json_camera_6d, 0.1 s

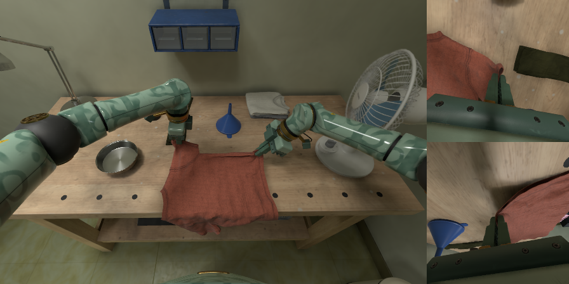R 164 36 675, -50 52 70, 0 80 -60, 3. L -122 -7 675, -10 60 80, 0 -80 60, 3. Base. Head 0 50. Camera 1490, 0 -64 -77
{"right": {"position": [0.164, 0.036, 0.675], "rotation": [0.869, 0.295, 0.397, 0.000, 0.802, -0.597], "gripper": 0.003}, "left": {"position": [-0.122, -0.007, 0.675], "rotation": [-0.995, -0.059, -0.084, -0.004, -0.800, 0.599], "gripper": 0.003}, "base": [0.000, 0.000, 0.000], "head": [0.001, 0.873]}

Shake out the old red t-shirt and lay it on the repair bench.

{"right": {"position": [0.169, 0.035, 0.685], "rotation": [0.873, 0.287, 0.394, 0.001, 0.807, -0.590], "gripper": 0.005}, "left": {"position": [-0.116, -0.015, 0.688], "rotation": [-0.995, -0.056, -0.086, -0.004, -0.821, 0.571], "gripper": 0.006}, "base": [0.000, 0.000, 0.000], "head": [0.001, 0.873]}
